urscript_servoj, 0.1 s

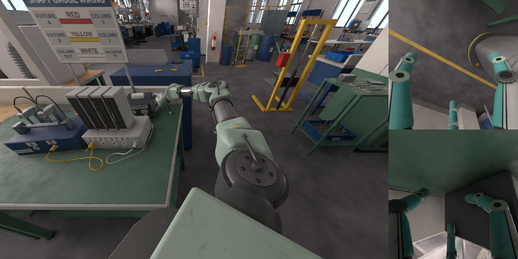R joints 92 64 -110 60 100 -27 -42, 670 -627 51, 77 -13 -62, 47 77 42, 86, tips 0 -60 147, 32 16 146, -52 23 147. L joints 125 65 -104 112 -114 126 -88, 398 352 199, 0 0 -100, 0 -100 0, 142, tips 0 82 147, 71 -41 147, -71 -41 147. Torso joints 298. Base. Head -60 40. Camera 62 -78 493, 38 -66 -64, -87 -50 0
servoj([1.6017, 1.1231, -1.9152, 1.0397, 1.7505, -0.4764, -0.7362]) # right
rq_move(101) # right
set_thumb([0.000, -0.060, 0.147]) # right
set_index([0.032, 0.016, 0.146]) # right
set_middle([-0.052, 0.023, 0.147]) # right
servoj([2.1771, 1.1302, -1.8093, 1.9501, -1.9984, 2.2074, -1.5280]) # left
rq_move(0) # left
set_thumb([0.000, 0.082, 0.147]) # left
set_index([0.071, -0.041, 0.147]) # left
set_middle([-0.071, -0.041, 0.147]) # left
set_torso([0.298])
set_base([0.000, 0.000, 0.0000])
set_head([-1.0459, 0.6977])

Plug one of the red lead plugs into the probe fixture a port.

servoj([1.5696, 0.9868, -1.8834, 0.9010, 1.7974, -0.4798, -0.7377]) # right
rq_move(59) # right
set_thumb([0.000, -0.059, 0.147]) # right
set_index([0.046, 0.049, 0.145]) # right
set_middle([-0.054, 0.033, 0.146]) # right
servoj([2.1753, 1.1326, -1.8119, 1.9441, -1.9993, 2.2054, -1.5348]) # left
set_base([0.000, 0.000, -0.0001])
